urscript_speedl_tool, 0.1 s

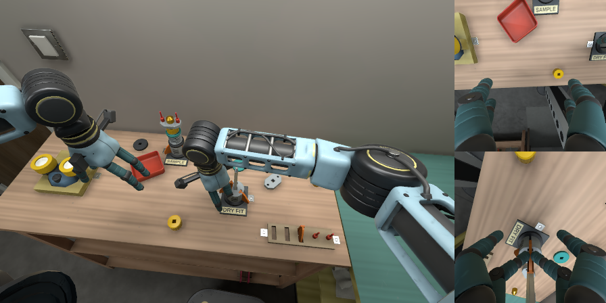R -24 539 279, 11 99 5, -42 0 91, 81, tips 18 -49 131, 19 49 131, -19 8 128, -19 -7 128. L -260 423 256, 0 100 0, 99 0 -15, 112, tips 19 66 131, 19 -66 131, -19 -66 131, -19 66 131. Base. Camera 1482, 0 79 61, 100 0 0

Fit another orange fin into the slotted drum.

speedl(in_tool([0.015, -0.005, 0.018, 0.00, 0.00, 0.00]), a=5) # right
rq_move(70) # right
set_thumb([0.000, 0.000, 0.000]) # right
set_index([0.000, 0.000, 0.000]) # right
set_middle([0.000, 0.000, 0.000]) # right
set_ring([0.000, 0.000, 0.000]) # right
speedl(in_tool([0.000, 0.000, 0.000, 0.00, 0.00, 0.00]), a=5) # left
rq_move(0) # left
set_thumb([0.000, 0.000, 0.000]) # left
set_index([0.000, 0.000, 0.000]) # left
set_middle([0.000, 0.000, 0.000]) # left
set_ring([0.000, 0.000, 0.000]) # left
set_base([0.000, 0.000, 0.00])
